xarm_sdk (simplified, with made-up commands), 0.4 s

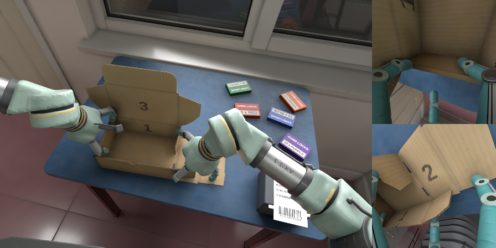R 461 -201 44, 10 34 -94, -92 -33 -22, 127, tips 0 -103 135, 70 41 147, -26 18 146. L 531 59 66, 37 1 -93, -83 -45 -34, 87, tips 0 57 147, 43 -27 145, -40 -23 146. Base. Camera 194 -214 620, 58 4 -81, 10 -99 2
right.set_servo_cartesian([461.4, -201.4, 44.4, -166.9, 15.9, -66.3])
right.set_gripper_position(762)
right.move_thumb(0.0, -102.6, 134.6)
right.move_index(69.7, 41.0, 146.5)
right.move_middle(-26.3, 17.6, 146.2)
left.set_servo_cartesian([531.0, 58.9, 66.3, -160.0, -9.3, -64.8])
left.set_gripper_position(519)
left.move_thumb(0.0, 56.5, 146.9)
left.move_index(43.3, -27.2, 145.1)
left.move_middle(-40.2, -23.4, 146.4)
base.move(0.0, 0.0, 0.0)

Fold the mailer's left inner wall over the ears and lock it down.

right.set_servo_cartesian([458.3, -199.7, 26.8, -168.4, 19.5, -67.9])
right.set_gripper_position(672)
right.move_thumb(0.0, -97.3, 138.1)
right.move_index(59.7, 46.4, 148.5)
right.move_middle(-22.7, 13.9, 144.6)
left.set_servo_cartesian([531.3, 66.3, 51.8, -162.8, -6.2, -64.1])
left.set_gripper_position(446)
left.move_thumb(0.0, 50.8, 146.9)
left.move_index(44.2, -25.3, 146.8)
left.move_middle(-44.2, -25.4, 146.4)
base.move(0.1, 0.0, 0.0)
